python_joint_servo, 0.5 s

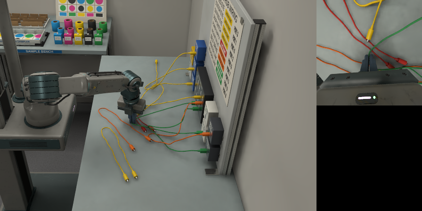R joints 73 58 86 122 -59 64 -29, 466 -65 13, 4 13 -99, 94 -33 0, 3. Torso joints 443. Base. Camera 495 -1257 968, 5 81 -59, 100 -3 4
arm.servo_j([1.282, 1.007, 1.505, 2.133, -1.032, 1.113, -0.513])
arm.gripper.move(0.003)
torso.move(0.443)
base.move(0.000, 0.000, 0.000)

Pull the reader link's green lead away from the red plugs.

arm.servo_j([1.285, 1.001, 1.515, 2.128, -1.020, 1.121, -0.519])
arm.gripper.move(0.000)
